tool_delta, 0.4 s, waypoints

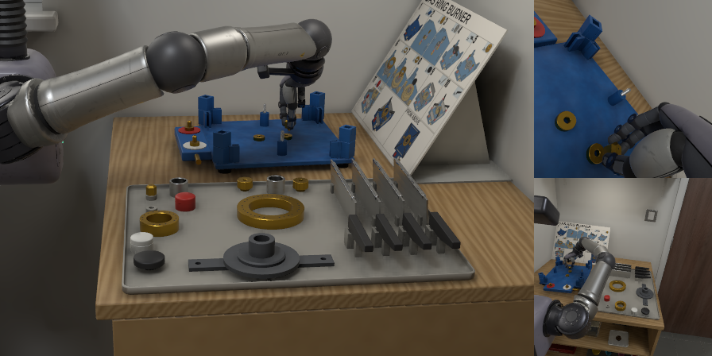R 53 496 1598, 0 100 0, -18 0 98, 7, tips 13 29 104, 20 50 106, 4 48 105, -9 36 47. Base. Camera 549, 1 36 93, 100 -2 0

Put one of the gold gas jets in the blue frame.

R507495504500500500493t503516494i497489496m500495498r500499500 B500500500
